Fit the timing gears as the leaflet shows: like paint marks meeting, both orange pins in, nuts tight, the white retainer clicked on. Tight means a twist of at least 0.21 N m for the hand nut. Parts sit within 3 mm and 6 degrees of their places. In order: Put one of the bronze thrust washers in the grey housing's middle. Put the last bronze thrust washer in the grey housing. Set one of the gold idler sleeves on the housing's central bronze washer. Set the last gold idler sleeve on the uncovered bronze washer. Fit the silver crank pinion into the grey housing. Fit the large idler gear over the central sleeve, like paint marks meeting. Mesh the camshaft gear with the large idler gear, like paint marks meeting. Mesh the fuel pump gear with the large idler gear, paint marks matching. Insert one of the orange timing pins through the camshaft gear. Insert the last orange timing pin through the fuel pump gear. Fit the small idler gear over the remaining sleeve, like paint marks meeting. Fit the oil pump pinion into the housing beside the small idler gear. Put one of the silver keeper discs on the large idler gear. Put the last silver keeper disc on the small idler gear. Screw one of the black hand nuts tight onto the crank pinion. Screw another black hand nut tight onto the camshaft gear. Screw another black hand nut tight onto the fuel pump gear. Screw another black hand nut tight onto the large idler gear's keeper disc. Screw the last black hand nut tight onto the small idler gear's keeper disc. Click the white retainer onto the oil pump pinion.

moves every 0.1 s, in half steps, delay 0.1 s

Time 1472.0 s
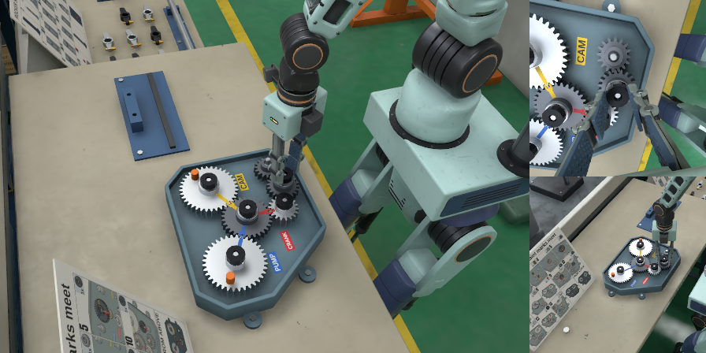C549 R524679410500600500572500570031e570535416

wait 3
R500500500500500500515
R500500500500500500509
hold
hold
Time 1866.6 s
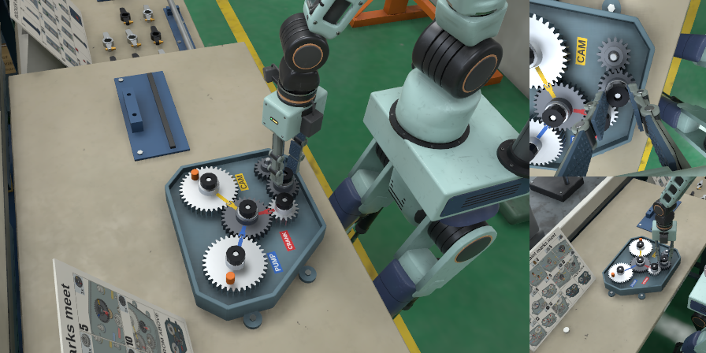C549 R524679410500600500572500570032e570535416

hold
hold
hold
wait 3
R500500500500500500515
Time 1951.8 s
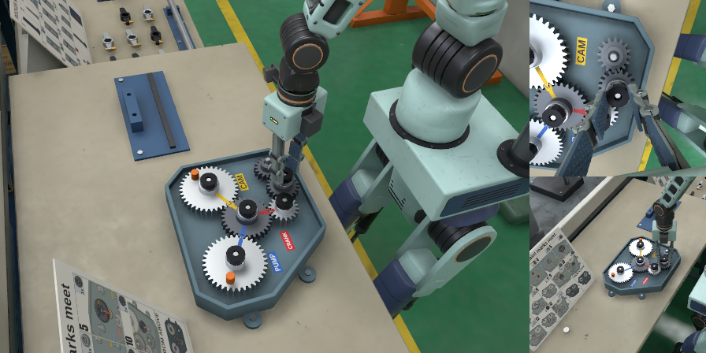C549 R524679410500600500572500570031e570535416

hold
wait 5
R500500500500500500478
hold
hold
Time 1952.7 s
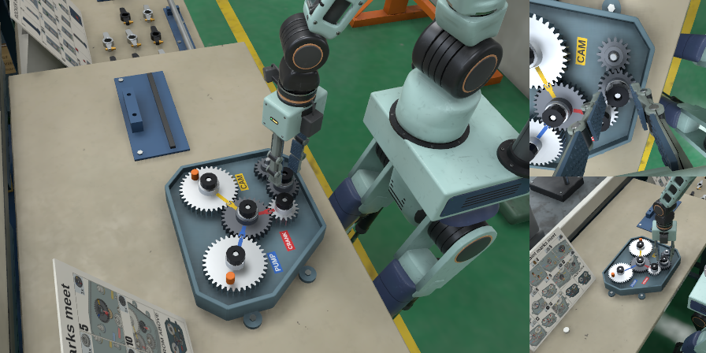C549 R524679410500600500572500570040e570535416

hold
hold
hold
hold
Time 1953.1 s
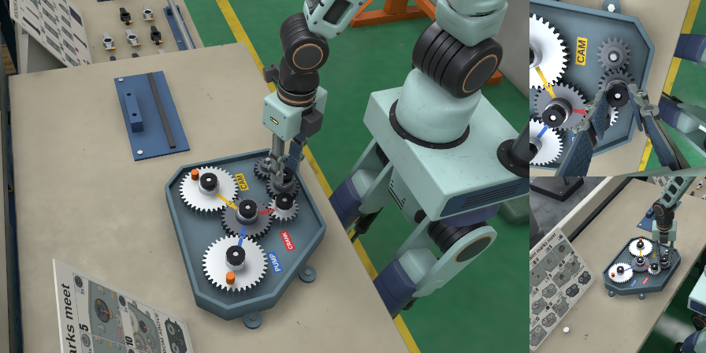C549 R524679410500600500572500570031e570535416

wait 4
R500500500500500500515
R500500500500500500509
hold
hold
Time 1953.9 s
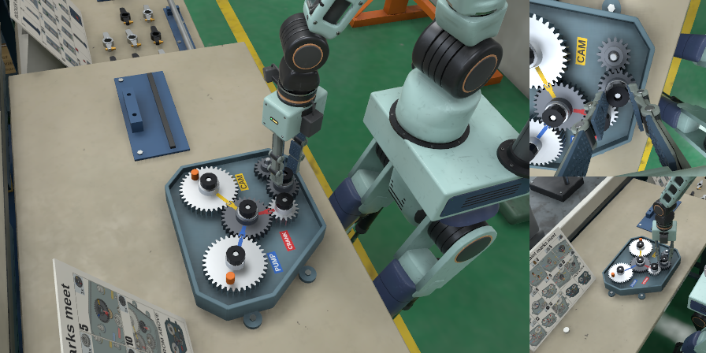C549 R524679410500600500572500570037e570535416

hold
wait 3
R500500500500500500478
hold
hold
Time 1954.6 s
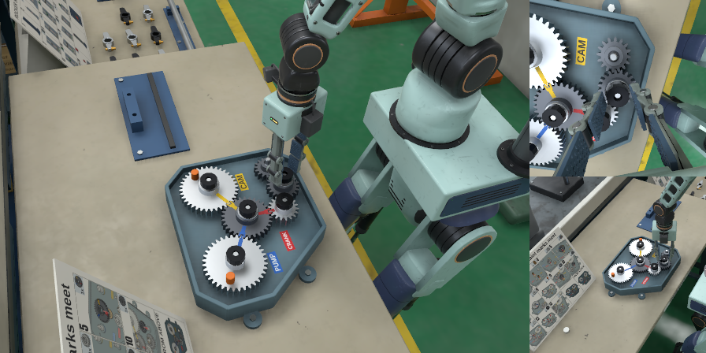C549 R524679410500600500572500570035e570535416

hold
hold
hold
hold
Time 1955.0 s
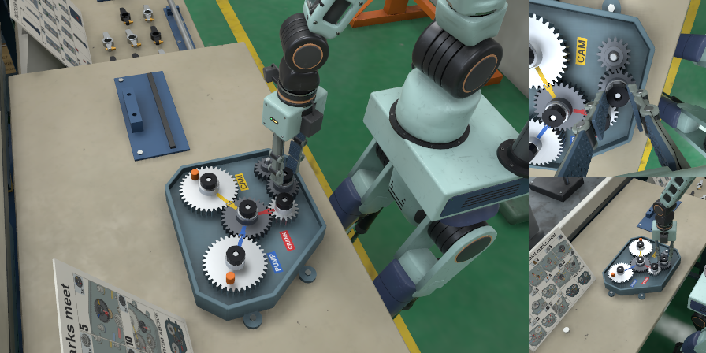C549 R524679410500600500572500570031e570535416

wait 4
R500500500500500500515
R500500500500500500509
hold
hold
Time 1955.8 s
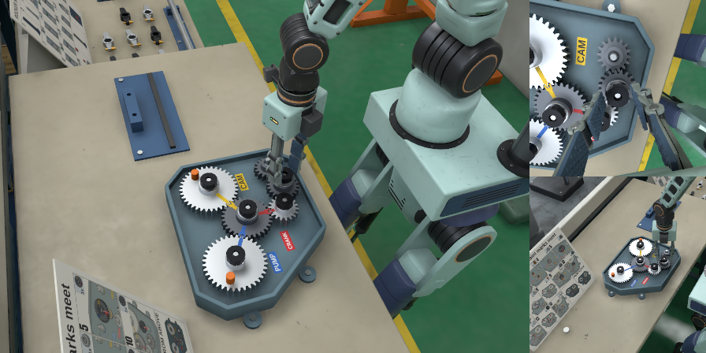C549 R524679410500600500572500570040e570535416

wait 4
R500500500500500500478
hold
hold
hold
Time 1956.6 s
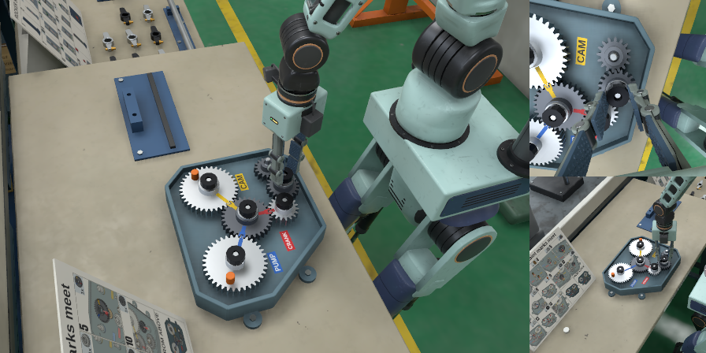C549 R524679410500600500572500570032e570535416

hold
hold
hold
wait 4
R500500500500500500515
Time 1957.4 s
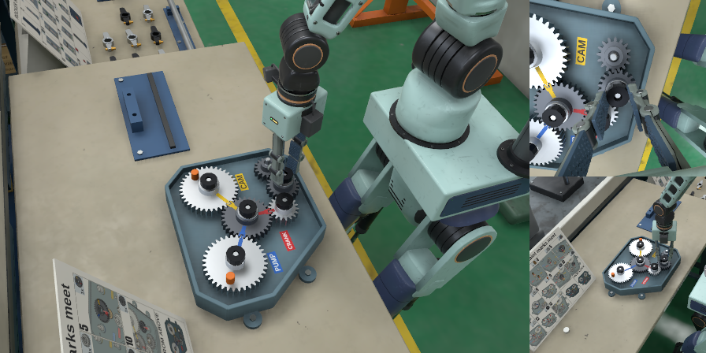C549 R524679410500600500572500570031e570535416

R500500500500500500509
hold
hold
hold
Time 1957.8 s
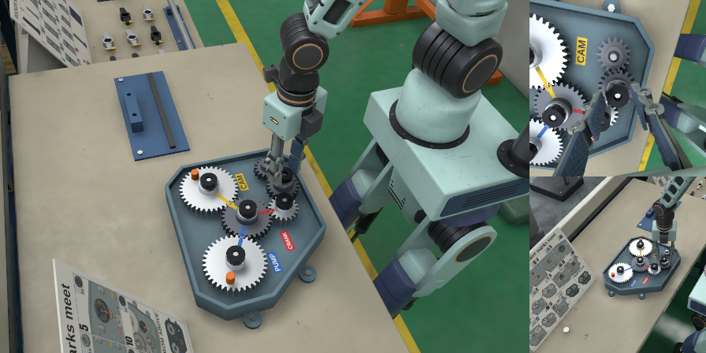C549 R524679410500600500572500570041e570535416

hold
hold
hold
R500500500500500500478
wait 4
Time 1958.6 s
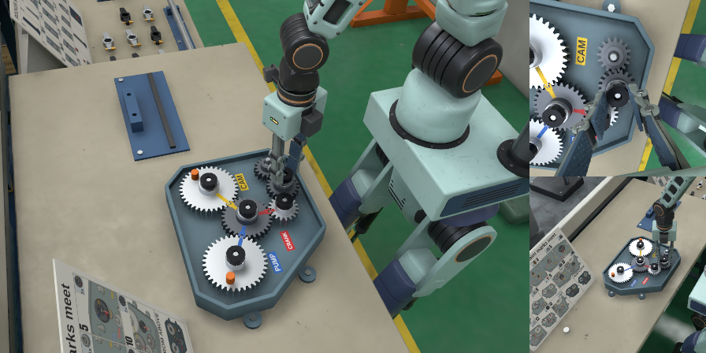C549 R524679410500600500572500570032e570535416

hold
hold
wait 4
R500500500500500500515
R500500500500500500509
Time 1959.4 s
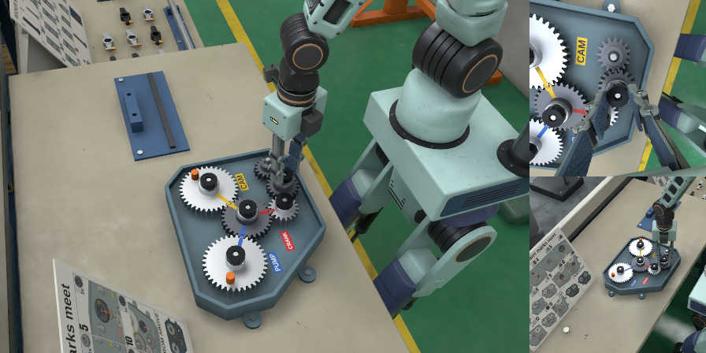C549 R524679410500600500572500570031e570535416

hold
hold
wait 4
R500500500500500500478
hold
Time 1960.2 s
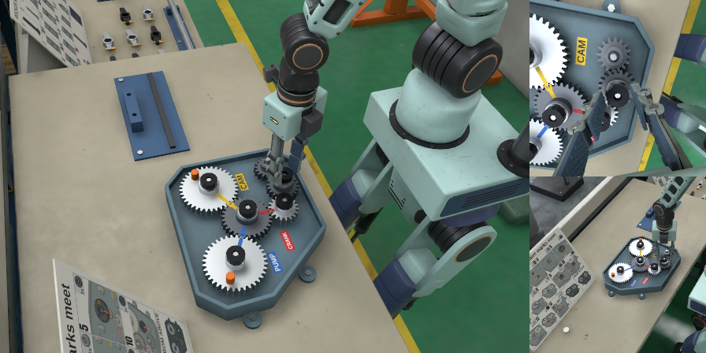C549 R524679410500600500572500570041e570535416

hold
hold
hold
hold
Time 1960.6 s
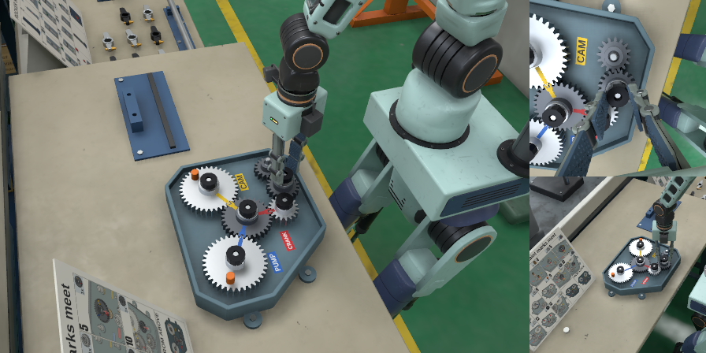C549 R524679410500600500572500570032e570535416

hold
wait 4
R500500500500500500515
R500500500500500500509
hold
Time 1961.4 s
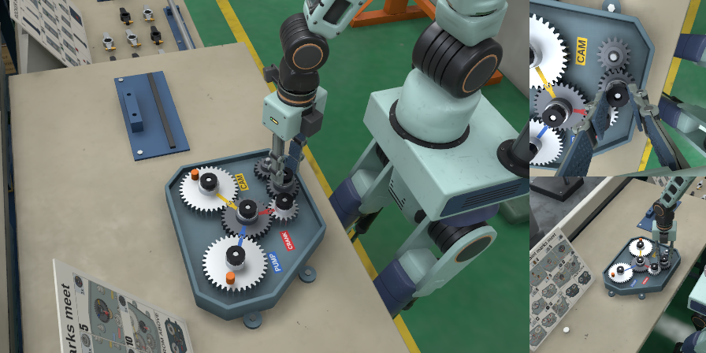C549 R524679410500600500572500570033e570535416

hold
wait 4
R500500500500500500478
hold
hold
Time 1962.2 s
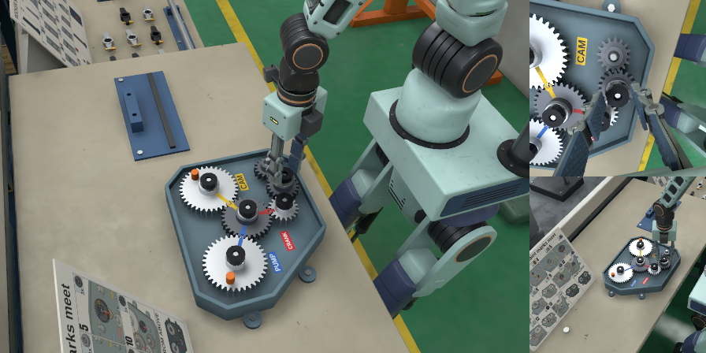C549 R524679410500600500572500570039e570535416

hold
hold
hold
hold
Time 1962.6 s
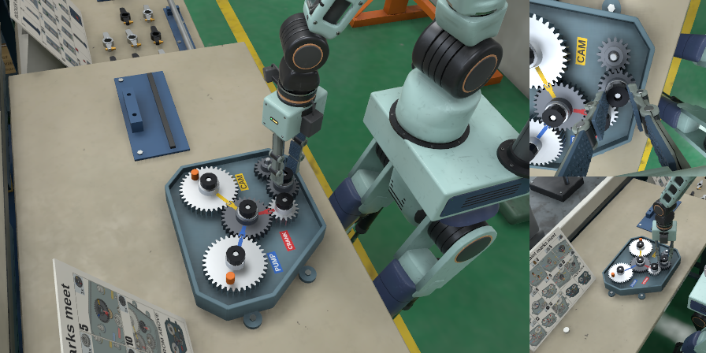C549 R524679410500600500572500570031e570535416

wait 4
R500500500500500500514
R500500500500500500509
hold
hold
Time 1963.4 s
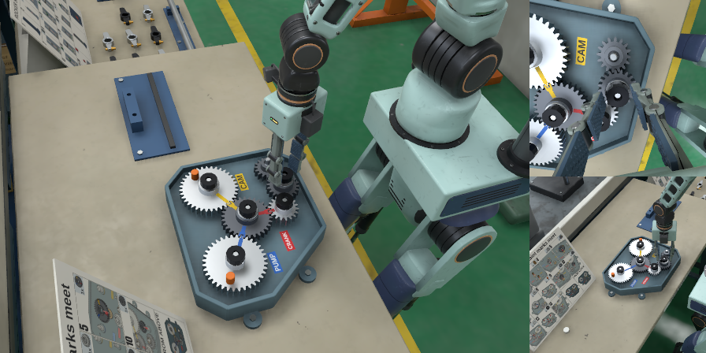C549 R524679410500600500572500570040e570535416

hold
hold
hold
hold
R500500500500500500478
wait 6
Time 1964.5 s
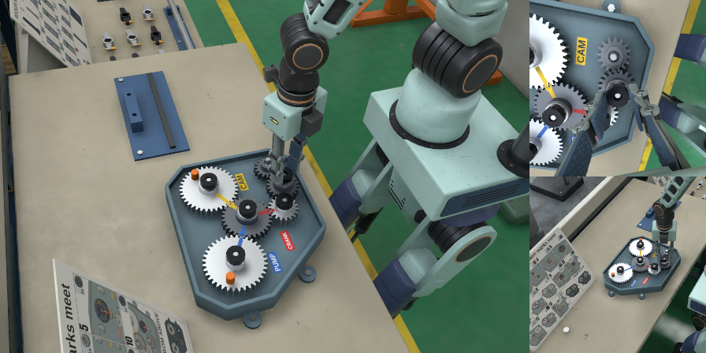C549 R524679410500600500572500570032e570535416

hold
hold
hold
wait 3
R500500500500500500515
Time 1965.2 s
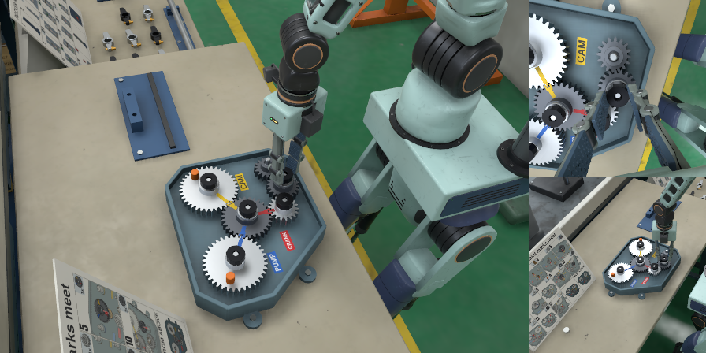C549 R524679410500600500572500570031e570535416

R500500500500500500509
hold
hold
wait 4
R500500500500500500478
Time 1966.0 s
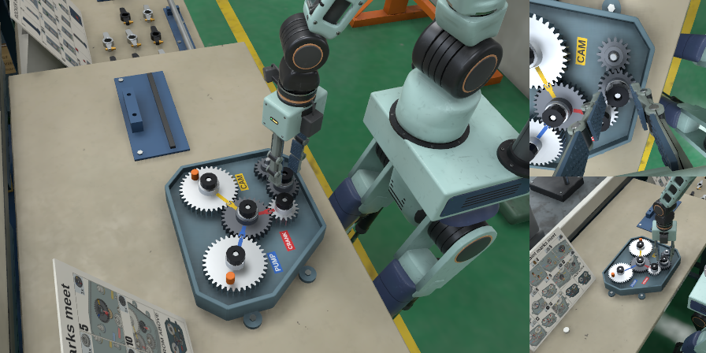C549 R524679410500600500572500570041e570535416

hold
hold
hold
hold
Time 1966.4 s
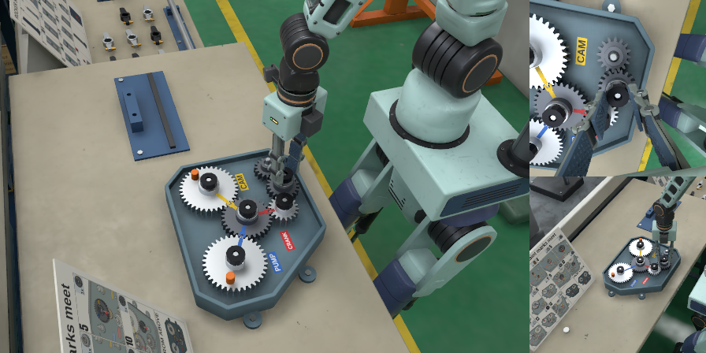C549 R524679410500600500572500570032e570535416

hold
hold
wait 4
R500500500500500500514
R500500500500500500509
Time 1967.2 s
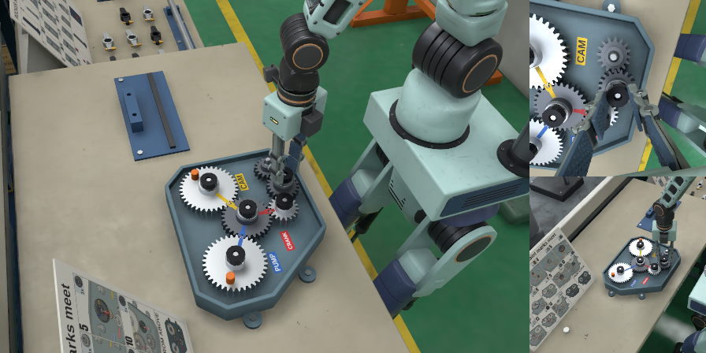C549 R524679410500600500572500570031e570535416

hold
hold
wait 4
R500500500500500500478
hold
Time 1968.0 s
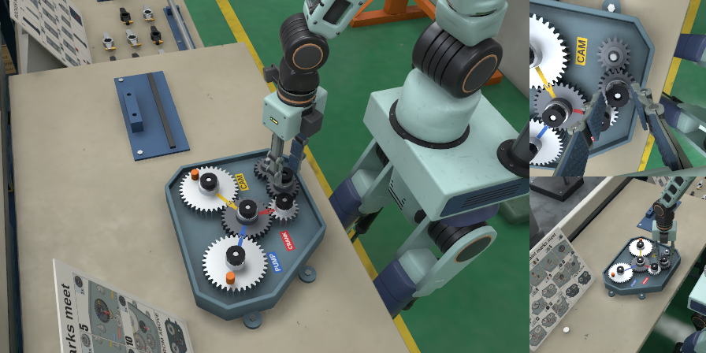C549 R524679410500600500572500570040e570535416

hold
hold
hold
hold
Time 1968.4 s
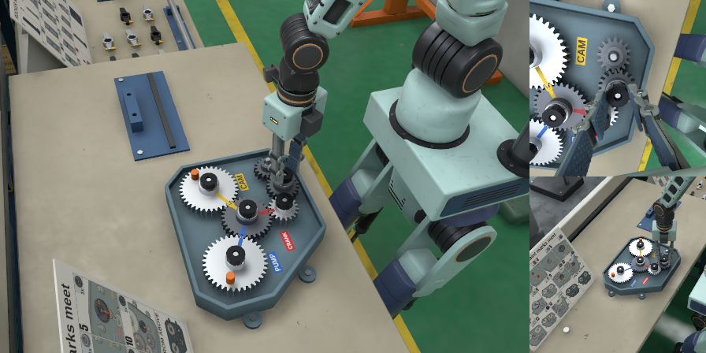C549 R524679410500600500572500570032e570535416

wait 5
R500500500500500500515
R500500500500500500509
hold
hold
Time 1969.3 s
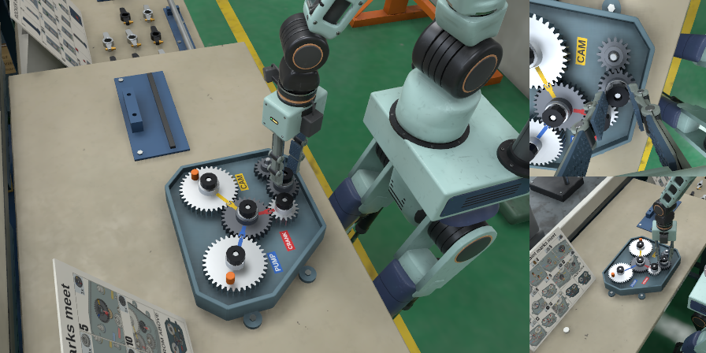C549 R524679410500600500572500570038e570535416

hold
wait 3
R500500500500500500478
hold
hold
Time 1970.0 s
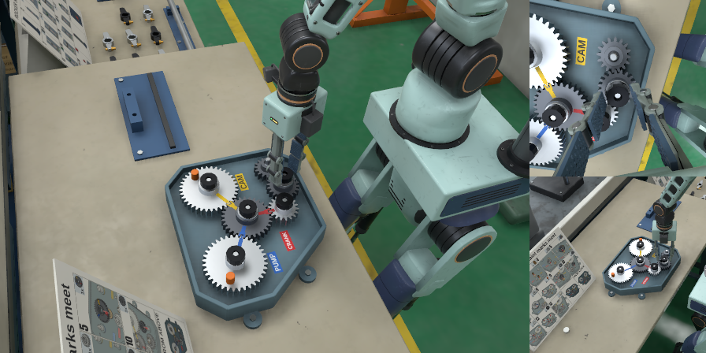C549 R524679410500600500572500570036e570535416

hold
hold
hold
hold
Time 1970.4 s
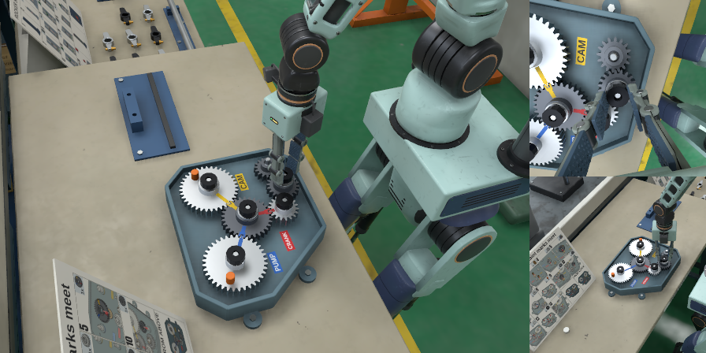C549 R524679410500600500572500570031e570535416

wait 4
R500500500500500500515
R500500500500500500509
hold
hold
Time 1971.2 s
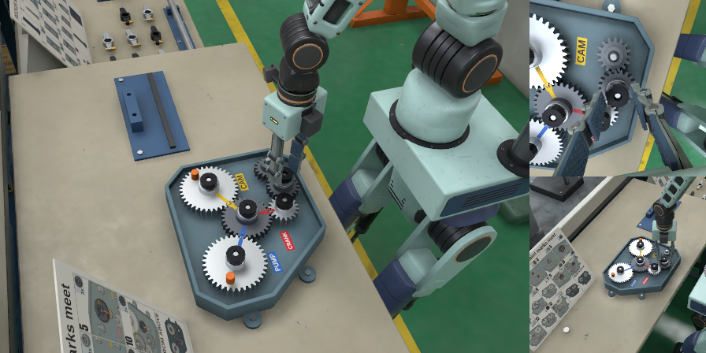C549 R524679410500600500572500570040e570535416

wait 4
R500500500500500500478
hold
hold
hold
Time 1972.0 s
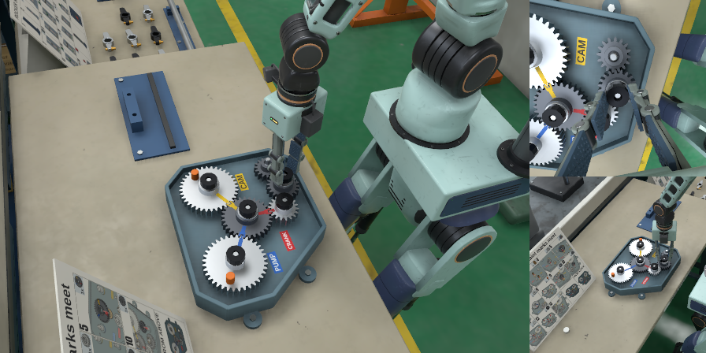C549 R524679410500600500572500570032e570535416

hold
hold
hold
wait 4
R500500500500500500514
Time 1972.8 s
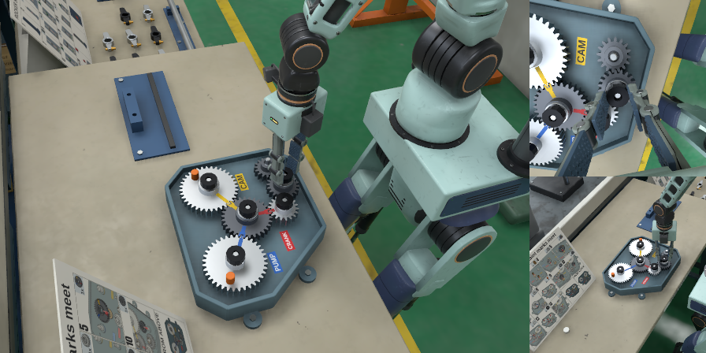C549 R524679410500600500572500570031e570535416

R500500500500500500509
hold
hold
hold
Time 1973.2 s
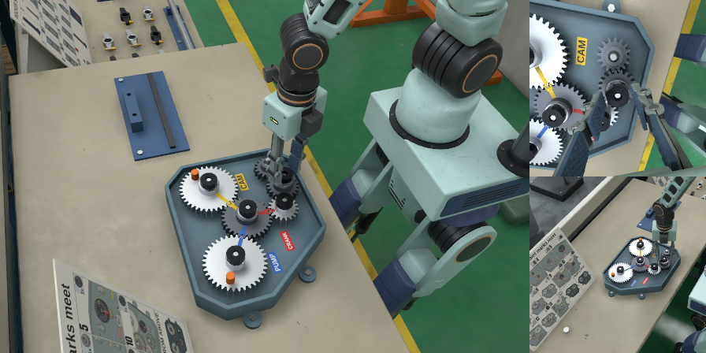C549 R524679410500600500572500570041e570535416

hold
hold
hold
R500500500500500500478
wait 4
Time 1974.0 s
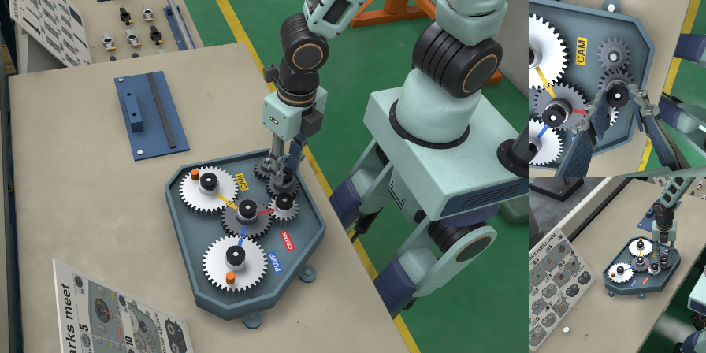C549 R524679410500600500572500570032e570535416

hold
hold
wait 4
R500500500500500500515
R500500500500500500509
